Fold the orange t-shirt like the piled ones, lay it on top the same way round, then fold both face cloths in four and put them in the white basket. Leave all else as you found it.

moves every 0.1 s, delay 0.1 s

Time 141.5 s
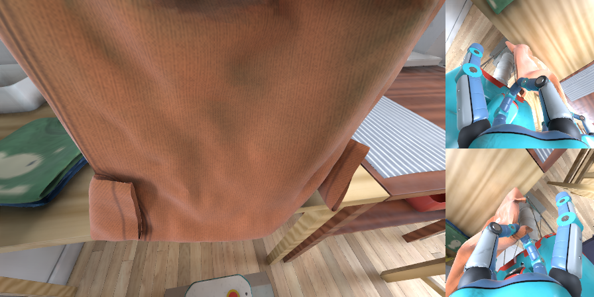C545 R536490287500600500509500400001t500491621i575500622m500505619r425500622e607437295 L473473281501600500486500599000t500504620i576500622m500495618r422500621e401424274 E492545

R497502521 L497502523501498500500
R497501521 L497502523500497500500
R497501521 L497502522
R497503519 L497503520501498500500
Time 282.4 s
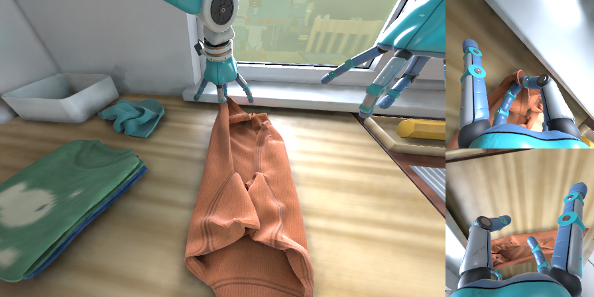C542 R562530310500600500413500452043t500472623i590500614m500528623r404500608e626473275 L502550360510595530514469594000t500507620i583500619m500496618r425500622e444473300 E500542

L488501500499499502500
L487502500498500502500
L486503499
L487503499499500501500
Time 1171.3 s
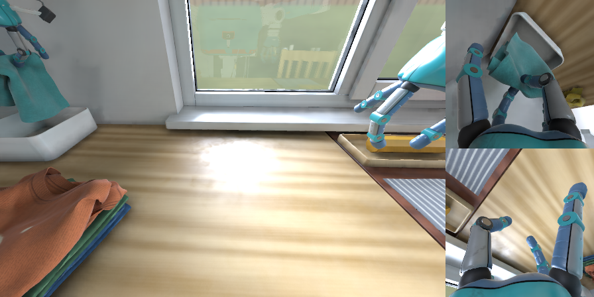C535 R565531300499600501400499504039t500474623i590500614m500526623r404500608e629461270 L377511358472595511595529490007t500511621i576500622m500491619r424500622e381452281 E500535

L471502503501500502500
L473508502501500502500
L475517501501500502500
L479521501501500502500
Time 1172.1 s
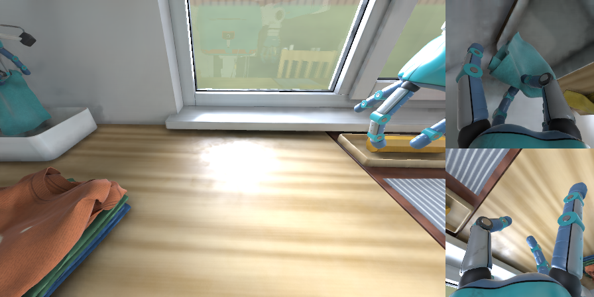C535 R565531300499600501400499504039t500474623i590500614m500526623r404500608e629461270 L356523360467594512594534491007t500511621i576500622m500490619r424500622e380460283 E500535

L499501499
hold
hold
hold
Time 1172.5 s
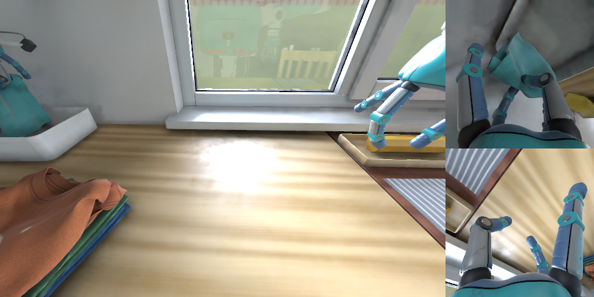C535 R565531300499600501400499504039t500474623i590500614m500526623r404500608e629461270 L355525360467593513593535491007t500511621i576500622m500490619r424500622e380461282 E500535

hold
hold
hold
hold
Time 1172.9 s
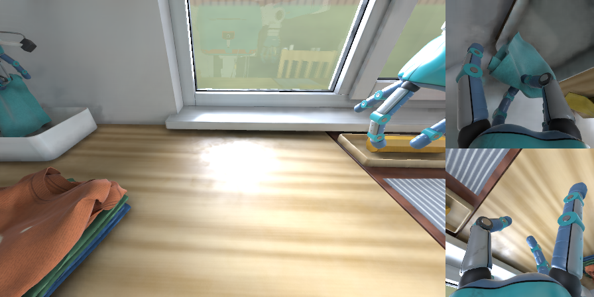C535 R565531300499600501400499504039t500474623i590500614m500526623r404500608e629461270 L355525360467593513593535491007t500511621i576500622m500490619r424500622e380461282 E500535

hold
L500501499
L500505499
L500508499499500501500
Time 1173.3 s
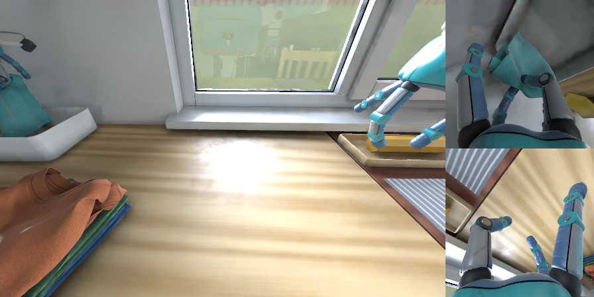C535 R565531300499600501400499504039t500474623i590500614m500526623r404500608e629461270 L355525360467593513593535491007t500511621i576500622m500490619r424500622e380461282 E500535

L500510499
L501512498500499501500
L500514498500499502500
L501514498
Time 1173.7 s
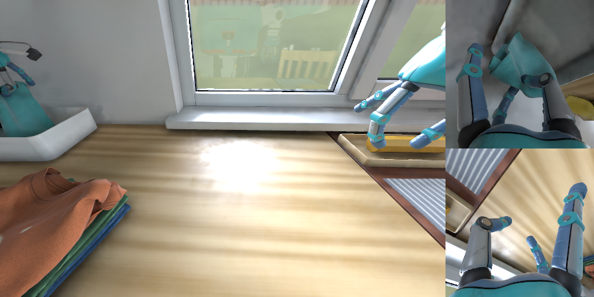C535 R565531300499600501400499504039t500474623i590500614m500526623r404500608e629461270 L355530360465593512593536491007t500511621i576500622m500490619r424500622e381464283 E500535

L502513499500500501500
L503513499500500502500
L504512499499500502500
L508511499499500502500
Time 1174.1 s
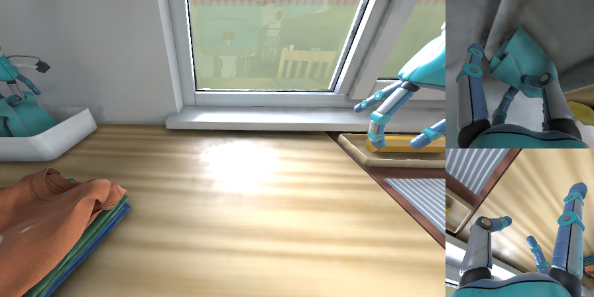C535 R565531300499600501400499504039t500474623i590500614m500526623r404500608e629461270 L356537360463592512592538491007t500511621i576500622m500490619r424500622e382467284 E500535

L511511499499500502500t500485491
L513509499498500502500
L513507499498500502500
L514505499498500501500m500520487
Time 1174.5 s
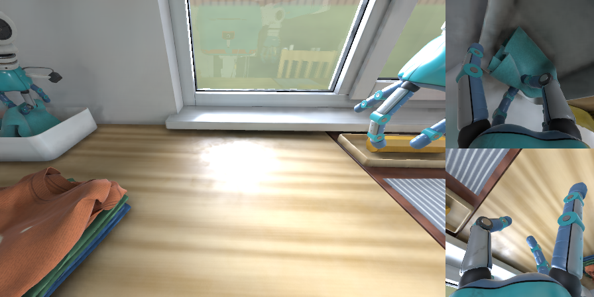C535 R565531300499600501400499504039t500474623i590500614m500526623r404500608e629461270 L360542360460591510591540491007t500511621i576500622m500490619r424500622e384469286 E500535

L515504499498500501500
L514503499498500501500
L512501499498500501500t500485490
L509500499498500501500
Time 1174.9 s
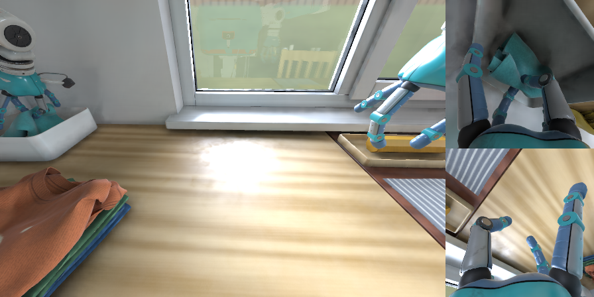C535 R565531300499600501400499504039t500474623i590500614m500526623r404500608e629461270 L366545360459591507590542489007t500511621i576500622m500490620r424500622e387470288 E500535

L508499499
hold
L501498499
hold
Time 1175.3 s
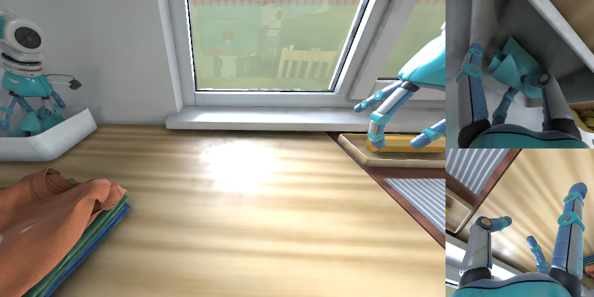C535 R565531300499600501400499504039t500474623i590500614m500526623r404500608e629461270 L369545360458591505590542488007t500511621i576500622m500490620r424500622e388471289 E500535

hold
hold
L502499499
L504499499
L506499499500500501500
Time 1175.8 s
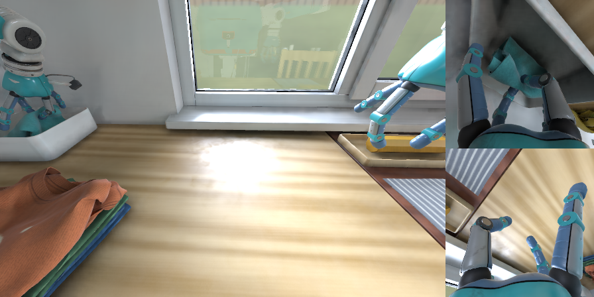C535 R565531300499600501400499504039t500474623i590500614m500526623r404500608e629461270 L369545359458591505590542489007t500511621i576500622m500490620r424500622e388471289 E500535

L507498499
L508499499500500501500
L509499499500500501500
L509499499500500501500
